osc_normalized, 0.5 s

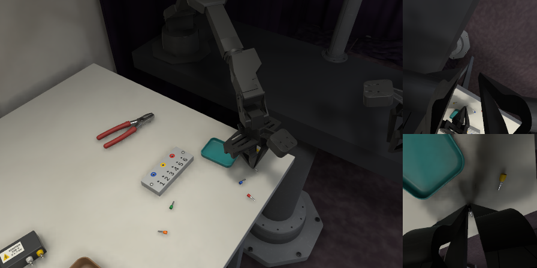R 367 -3 815, 4 18 -98, -96 29 1, 5. L 247 245 939, -5 -14 -99, 94 33 -9, 27. Camera 846 181 1433, -57 -41 -71, -58 82 -1

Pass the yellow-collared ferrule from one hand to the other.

[-0.009, -0.016, -0.004, -0.022, 0.012, 0.001, 0.50, 0.000, 0.000, 0.000, 0.000, 0.000, 0.000, 0.18]
